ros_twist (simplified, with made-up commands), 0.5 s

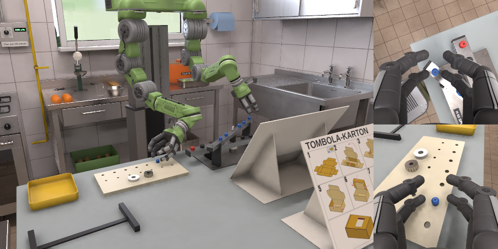R 457 -346 55, 12 -88 -46, -99 -13 0, 33, tips 18 -25 146, 18 24 147, -18 27 147, -18 -26 146. L 528 173 159, 29 41 -87, 82 -57 0, 21, tips 18 18 146, 18 -19 147, -18 -18 147, -18 18 147. Base. Camera 1433 -992 554, -73 61 -31, 64 77 -1

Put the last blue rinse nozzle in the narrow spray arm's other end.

right_twist: {linear: {x: 0.002, y: -0.023, z: -0.001}, angular: {x: 0.98, y: 0.12, z: -0.07}}
right_gripper: {position: 0.033}
right_thumb: {thumb_x: 0.000, thumb_y: 0.000, thumb_z: 0.000}
right_index: {index_x: 0.000, index_y: 0.000, index_z: 0.000}
right_middle: {middle_x: 0.000, middle_y: 0.000, middle_z: 0.000}
right_ring: {ring_x: 0.000, ring_y: 0.002, ring_z: 0.000}
left_twist: {linear: {x: 0.000, y: -0.001, z: 0.000}, angular: {x: 0.00, y: 0.00, z: 0.00}}
left_gripper: {position: 0.021}
left_thumb: {thumb_x: 0.000, thumb_y: 0.000, thumb_z: 0.000}
left_index: {index_x: 0.000, index_y: 0.000, index_z: 0.000}
left_middle: {middle_x: 0.000, middle_y: 0.000, middle_z: 0.000}
left_ring: {ring_x: 0.000, ring_y: 0.000, ring_z: 0.000}
cmd_vel: {linear: {x: 0.000, y: 0.000}, angular: {z: 0.000}}
